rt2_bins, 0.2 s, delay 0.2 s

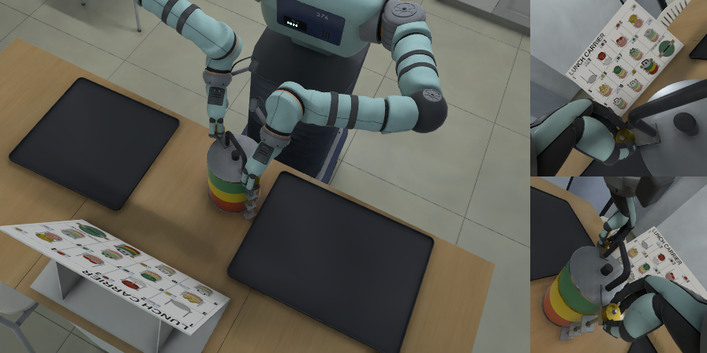R 523 -78 182, 0 0 -100, 96 27 0, 18, tips 12 25 104, 20 57 105, 5 55 105. L 616 57 184, 0 0 -100, -100 9 0, 18, tips 17 -25 104, 19 -56 105, 4 -56 105. Base. Camera 1118 222 1125, -48 -13 -87, -40 91 8

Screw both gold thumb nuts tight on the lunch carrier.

0 128 128 128 128 128 128 247 128 129 127 127 128 128 128 128 128 128 128 128 128 128 94 252 127 123 125 127 131 126 128 130 127 128 128 128
